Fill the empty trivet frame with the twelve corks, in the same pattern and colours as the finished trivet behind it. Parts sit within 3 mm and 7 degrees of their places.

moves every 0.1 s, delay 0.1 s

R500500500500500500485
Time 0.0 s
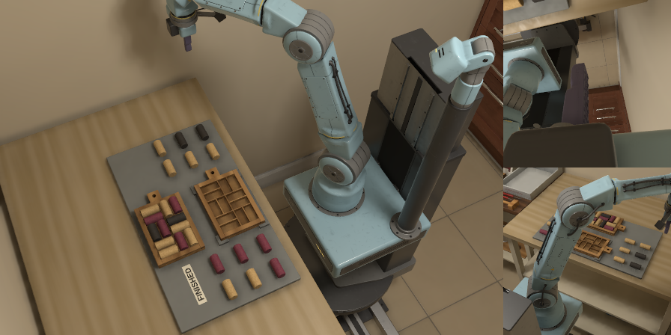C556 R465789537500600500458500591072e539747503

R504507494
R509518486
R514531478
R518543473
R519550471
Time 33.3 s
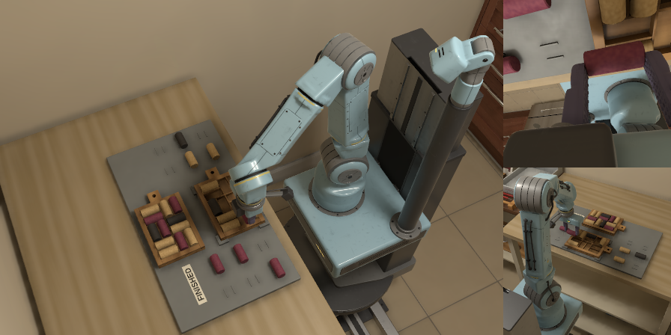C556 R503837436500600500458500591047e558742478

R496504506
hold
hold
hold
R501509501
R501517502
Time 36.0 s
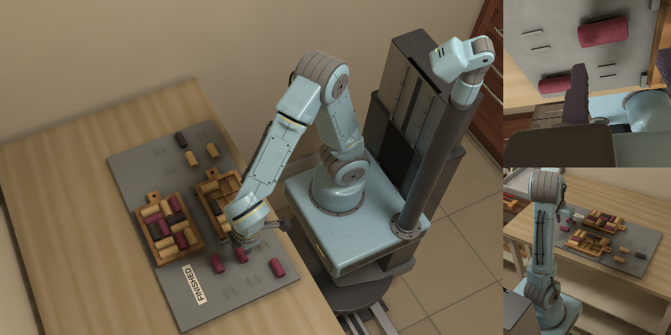C556 R502840413500600501457499590057e542746470

hold
hold
hold
R499512499
R498523498500501500500
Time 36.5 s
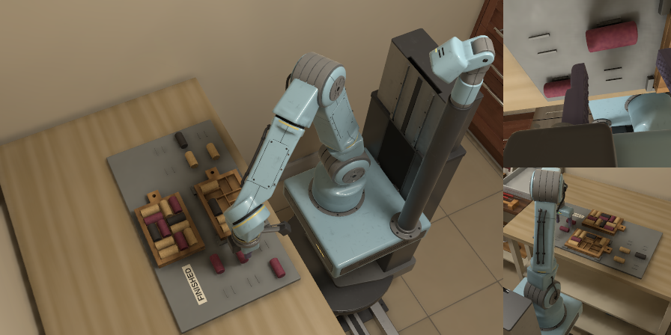C556 R502841412500600500457500590057e542746469

R498521498
R500511499499500500460
R500505500499500500460
R499502500500500500460
R500500500500500500490
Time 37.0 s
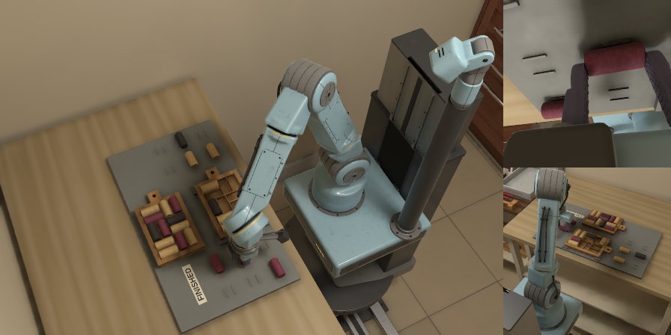C556 R501849412500600500458500591047e537748467

R500498500500500500490
R500487500500500500490
R500476503
R499473517
R497475533
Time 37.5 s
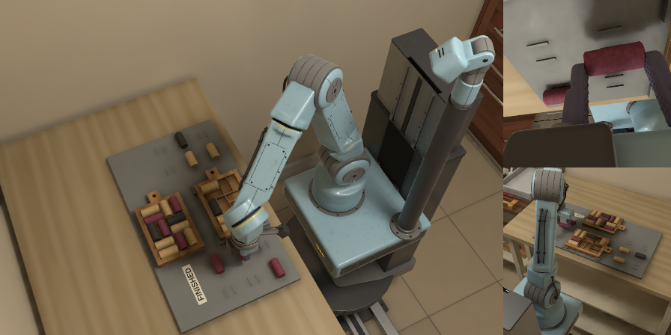C556 R501842413500600500458500591047e540747468

R495481548
R495487556501501500500
R494494560
R494499560
R494504560500500499500
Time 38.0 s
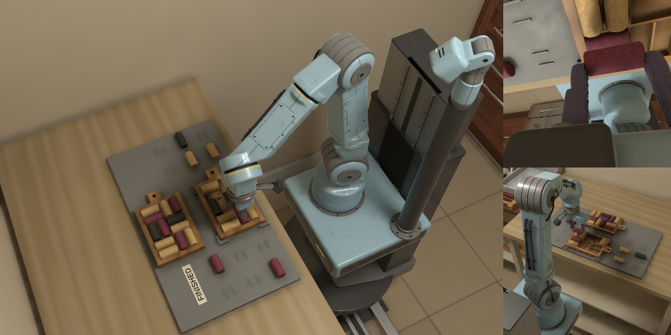C556 R499834441499600500458500591047e557742479

R495508556
R496511545
R497511529
R498507514
hold
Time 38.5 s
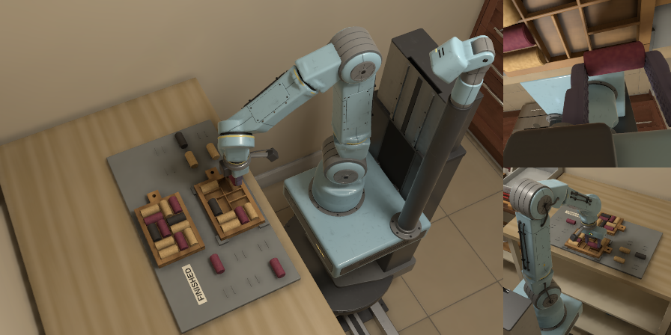C556 R496839465500600499458501591047e562741482

hold
hold
R500508500
R501517501
R500518501
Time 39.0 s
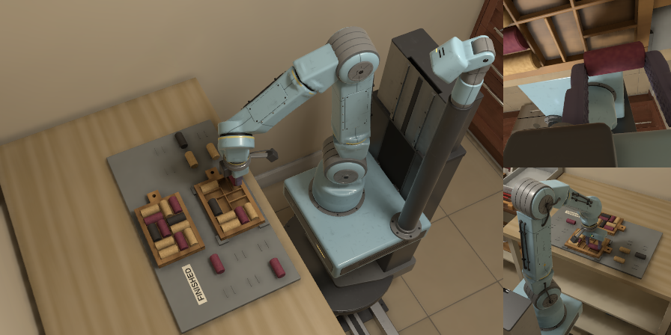C556 R496842465500600500458500591047e560741483

R501514500
R500507500
R500502500500499500500
hold
hold
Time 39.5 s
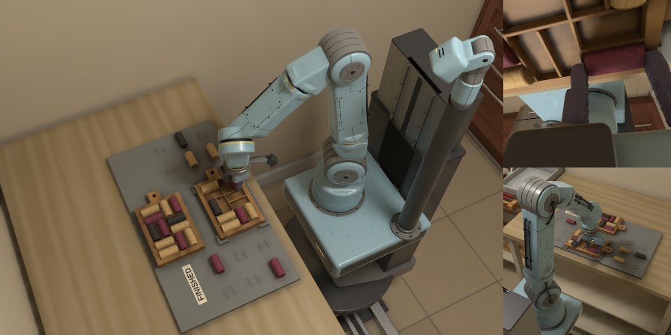C556 R496846465500600500458500591047e556742483

R500500500500500500510
hold
hold
hold
R500499500
R501493499
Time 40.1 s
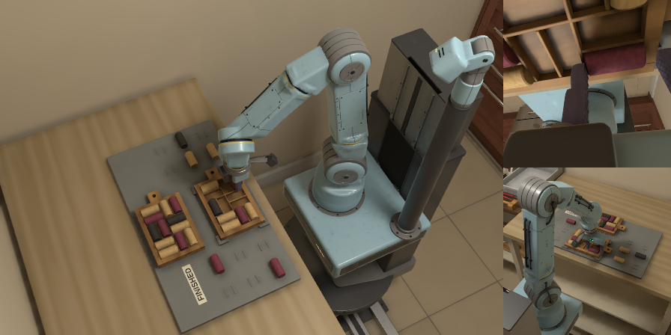C556 R496846465500600500458500591057e556742483

R500485500
R494481510
R487481522
R482487532
R479492539
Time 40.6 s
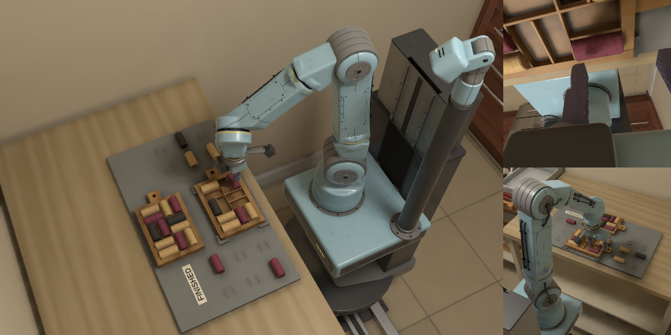C556 R493838471500600500458500591057e559742484

R478499541
R478505539
R484508529
R490509520
R495506509
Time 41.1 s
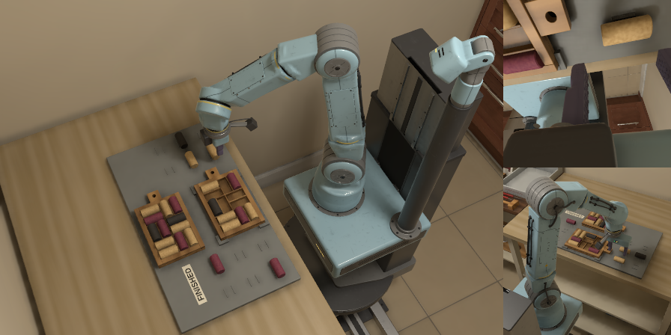C556 R483839490500600500458501591057e551743487

hold
R500500500
hold
R500502500
R500512498
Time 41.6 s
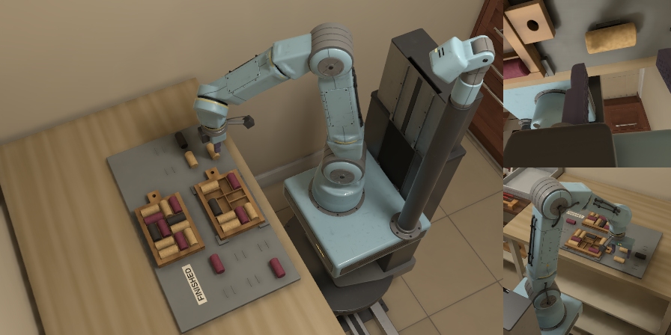C556 R482841492500600500458500591057e549743488

R499522497e486503506
R499520498
R500511500
R501504499
hold
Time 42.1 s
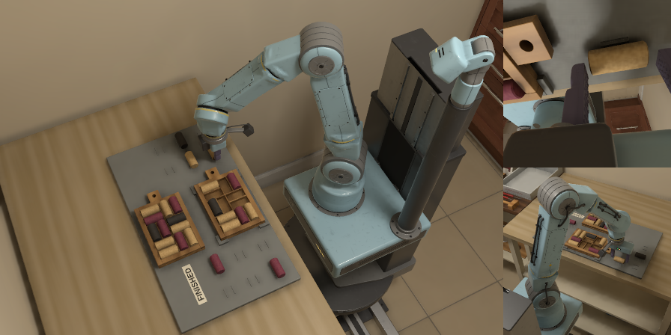C556 R482848491500600500458500591057e544744489

R500500500
R500500500500500500460
R500500500500500500460
R500500500500500500460
R500500500500500500460
R500500500500500500490
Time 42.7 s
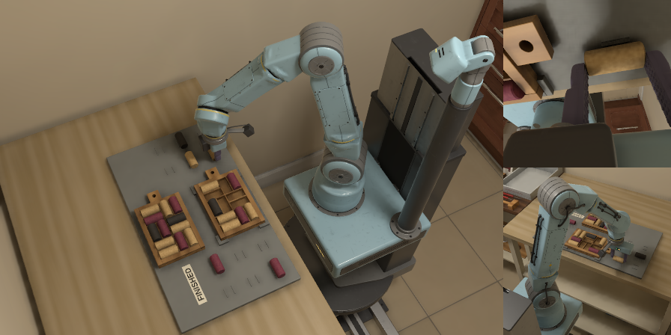C556 R482849491500600500458500591047e544744489

R500500500500500500490
R500498500500500500490
R500487500
R501476498
R504475488
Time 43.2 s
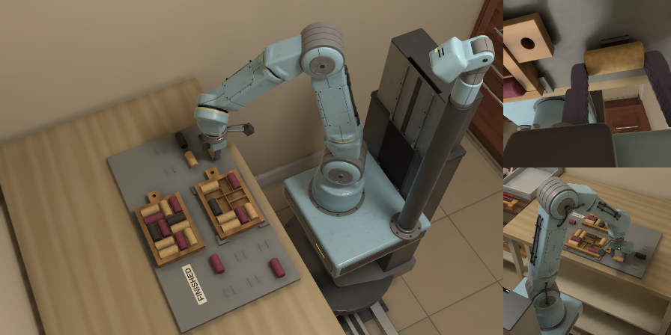C556 R482846491500600500458500591047e546744489

R506478477
R510485466
R512491459
R513498456500501500500
R512503458
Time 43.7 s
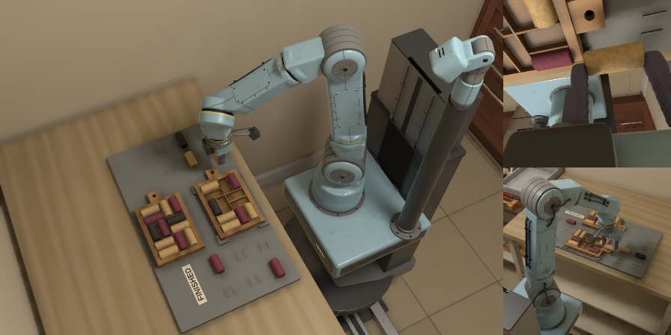C556 R486836477500600500458500591047e555742485

R509507468
R506509480
R503506490
hold
hold
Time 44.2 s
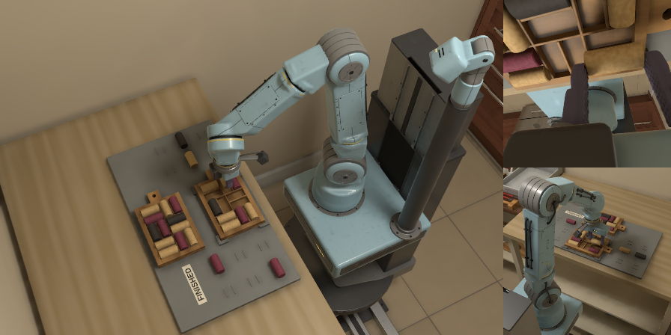C556 R490839462500600500459500591047e555742482

hold
R500509501
R501517502500499500500
R501518502
R500513501
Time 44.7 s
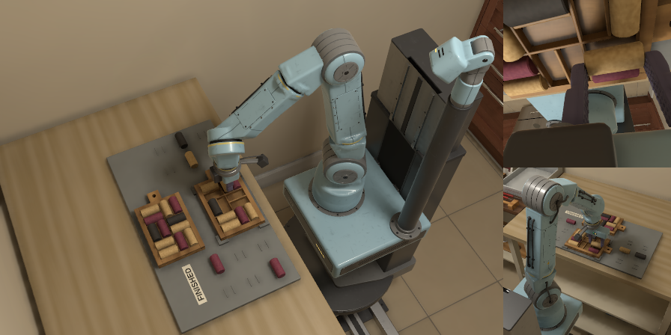C556 R490844462500600500458500591047e553742482

R500508500
hold
hold
hold
R500500500500500500510
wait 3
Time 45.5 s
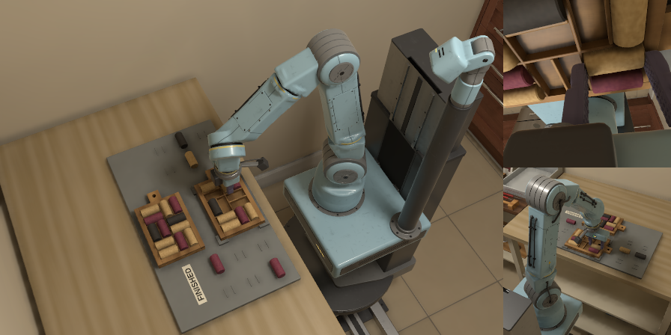C556 R491847462500600500458500591047e550743482

hold
hold
hold
hold
R500499500
R500492499
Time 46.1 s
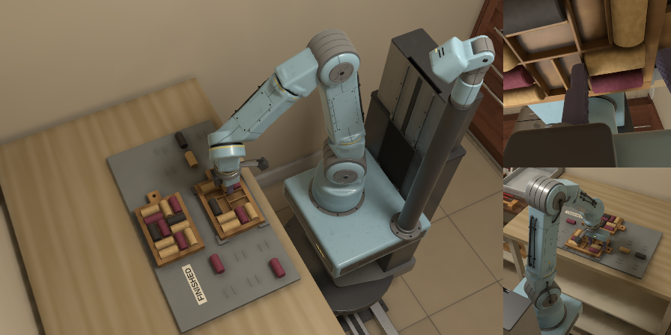C556 R491846462500600500458500591057e550743482

R499485500
R490481509
R480482519
R471486527
R467492532
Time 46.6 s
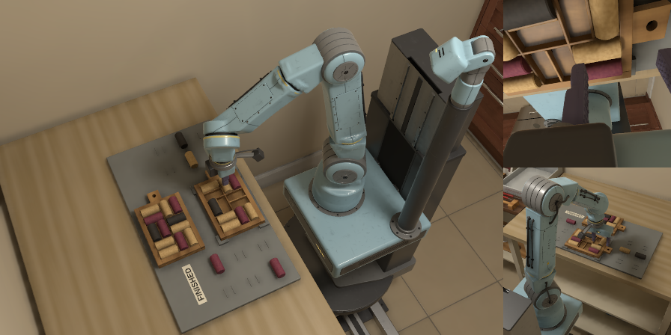C556 R486839466500600500458500591057e552742483

R464499534
R466505533
R474509525
R484510516
R492506507
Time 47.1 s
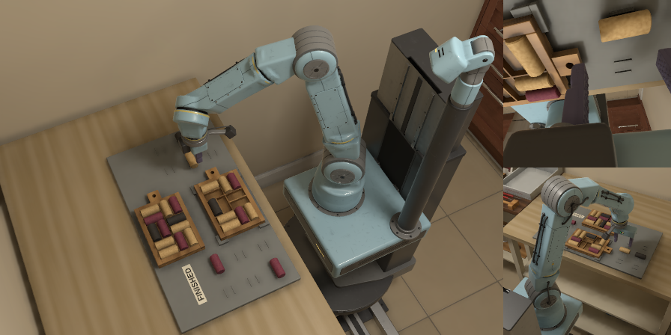C556 R468840484500600500458500591057e537746488

hold
hold
hold
R500512498
R500523497
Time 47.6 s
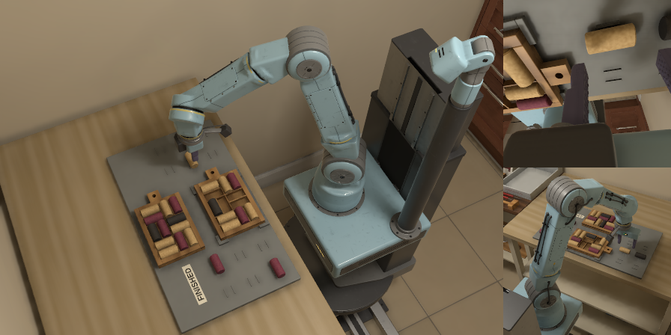C556 R467841485500600500458500591057e537746489

R500520498
R500511499500500500460
R500505500500500500460
R500501500500500500460
R501499500500500500460
